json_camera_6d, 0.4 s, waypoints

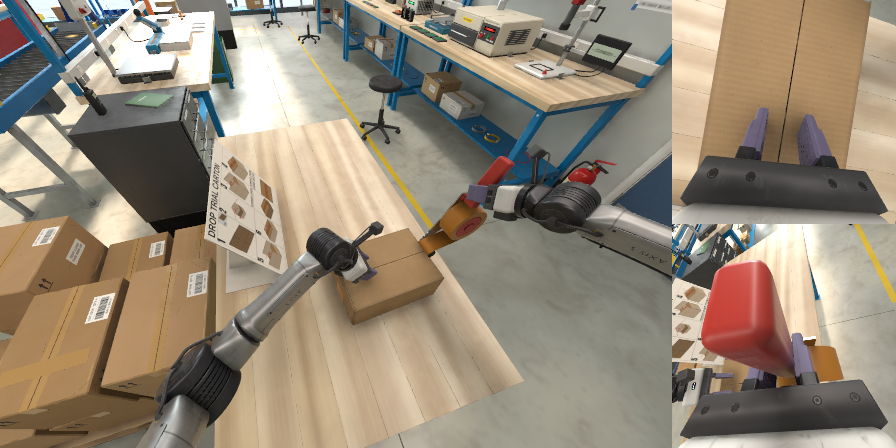R 345 -76 601, -45 -27 85, 89 -7 45, 22. L 79 115 660, 55 36 76, 36 71 -60, 38. Base. Head -12 50. Camera 705, 0 -64 -77
{"right": {"position": [0.345, -0.076, 0.601], "rotation": [0.060, -0.961, -0.270, 0.892, -0.070, 0.446], "gripper": 0.022}, "left": {"position": [0.079, 0.115, 0.660], "rotation": [0.752, -0.604, -0.264, 0.362, 0.714, -0.600], "gripper": 0.038}, "base": [0.000, 0.000, 0.000], "head": [-0.210, 0.872]}

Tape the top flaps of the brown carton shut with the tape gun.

{"right": {"position": [0.306, -0.071, 0.585], "rotation": [-0.014, -0.952, -0.306, 0.915, -0.135, 0.380], "gripper": 0.000}, "left": {"position": [0.079, 0.118, 0.664], "rotation": [0.755, -0.602, -0.260, 0.362, 0.713, -0.600], "gripper": 0.038}, "base": [0.000, 0.000, 0.000], "head": [-0.212, 0.872]}
